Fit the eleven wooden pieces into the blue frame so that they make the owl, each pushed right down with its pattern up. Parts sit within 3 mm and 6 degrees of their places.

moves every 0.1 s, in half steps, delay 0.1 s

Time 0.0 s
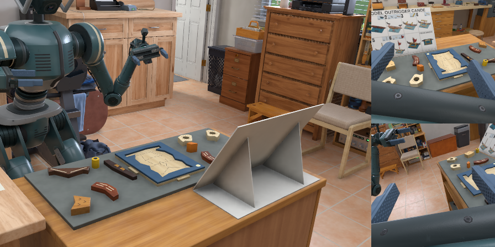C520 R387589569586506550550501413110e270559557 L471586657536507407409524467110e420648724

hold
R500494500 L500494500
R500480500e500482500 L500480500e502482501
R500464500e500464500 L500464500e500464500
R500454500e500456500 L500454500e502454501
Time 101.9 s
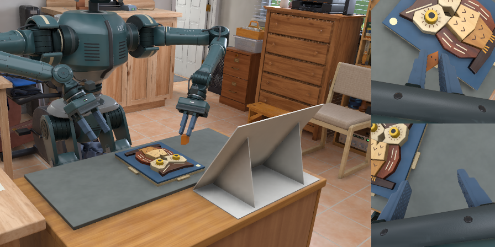C520 R444624540560578479467500406070e340562535 L506636581479580444406500535018e539561676

L487498477500460500500
L489498478499460502500
L490496477499460502500
L489496478497460501500e495518459
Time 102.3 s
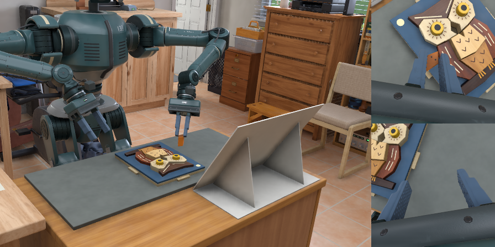C520 R444624540560578479467500406070e340562535 L504636576496580441400500507018e539565669

L486498479497460501500
L486498479499460502500
L489498478500462500500
L489498478500462500500
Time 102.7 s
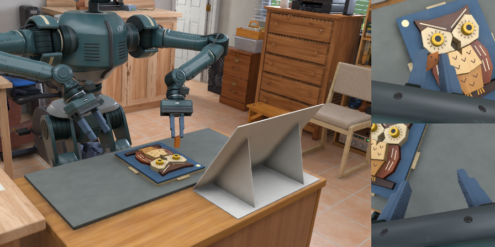C520 R444624540559578479467500406070e340562535 L501635571513580442403499477018e537569659

L486498479500462500500
L485498481500460500500e476506438
L487500482499460502500
L485500481499462502500
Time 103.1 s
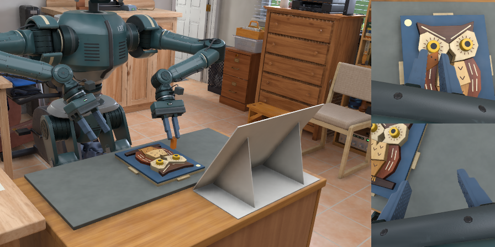C520 R444624540560578479467500406070e340562535 L498635567530580448413500450018e532572646

L485500481500462500500
L487498482500462500500
L487500482500462500500
L487502482500464500500
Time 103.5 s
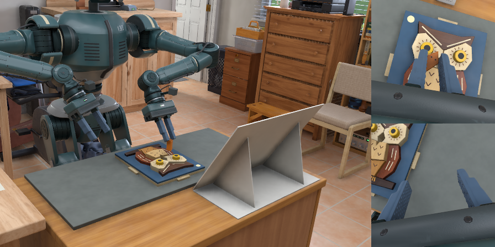C520 R444624540559578479467500406070e340562535 L495635563543580459431499427018e524575634

L486502484500466500500
L487504486500468500500
L490506488498476499500
L495510493498486499500
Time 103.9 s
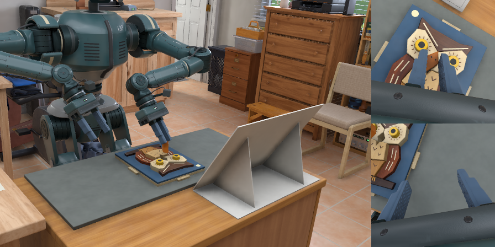C520 R444624540559578479467500406070e340562535 L493635559552580471452500412018e516578625

L497508496500494500500
hold
L500500500
hold
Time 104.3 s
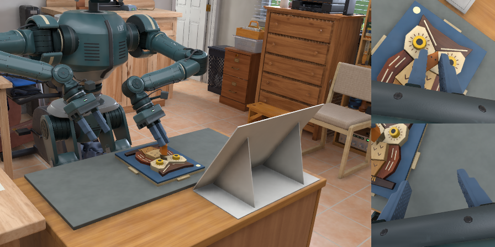C520 R444624540560578479467500406070e340562535 L492637558554580473456500410018e515579625

hold
L500506500501502503500
L502514501500502504500
L502516501
L500516500
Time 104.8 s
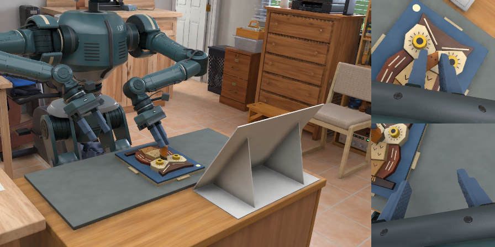C520 R444624540560578479467500406070e340562535 L492639558552581473455499411018e516580625

L500518500
L500520500
L501520498e498502499
L500520500
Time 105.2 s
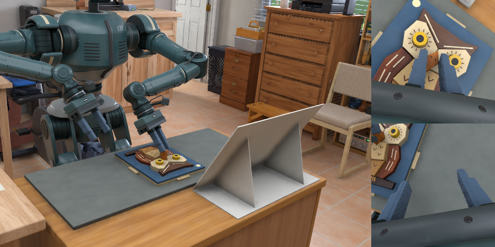C520 R444624540560578479467500406070e340562535 L492643558552581473455499411018e515582625

L500520500
L500520500
L500518500
L500514500
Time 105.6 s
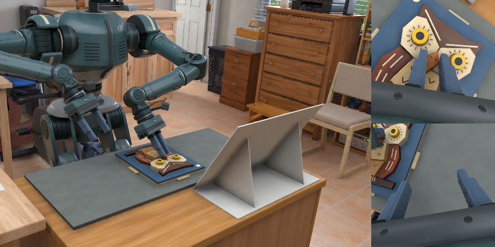C520 R444624540560578479467500406070e340562535 L492646558552581472455499411018e515583625

L499510502
L499504502
L499502502
hold
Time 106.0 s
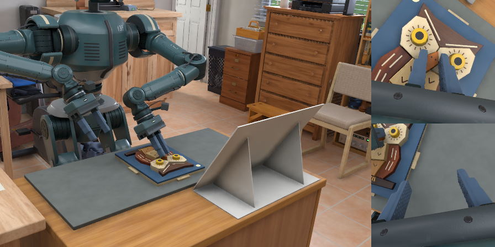C520 R444624540560578479467500406070e340562535 L492646558552581472455499411018e515583625

hold
L500502500502500501510
hold
hold
hold
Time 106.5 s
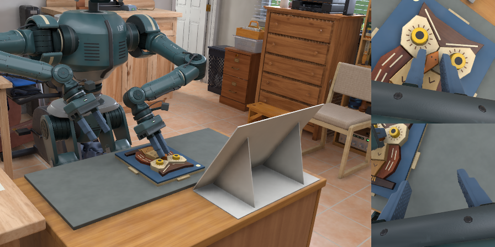C520 R444624540560578479467500406070e340562535 L492647558552581473455499411028e515583625

L499490502
L501474503
L503452508500502500500
L503430515500506500500
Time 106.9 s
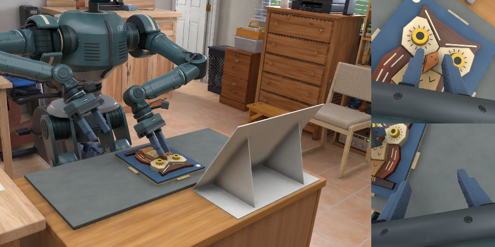C520 R444624540560578479467500406070e340562535 L492643559552581473455499411028e516580626

L506422528500512500540
L509422543500516500540
L512430558500520500540
L514442568500524500540
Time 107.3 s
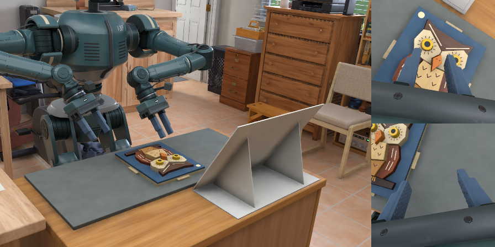C520 R444624540560578479467500406070e340562535 L494626566549581467446498416045e525571635

L515460571500526500540
L514476568500526500500e544474580
L512490558503522499500
L507502542503514499500
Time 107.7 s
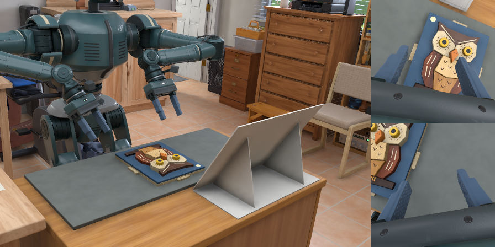C520 R444624540560578479467500406070e340562535 L497618581541581458431498428081e534566651

L504506522500508500500
L503506508
L501502503
L500500500502500501500
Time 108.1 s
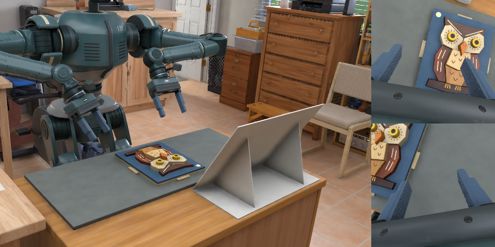C520 R444624540560578479467500406070e340562535 L497619586539581456427498432089e535567655

hold
hold
hold
hold
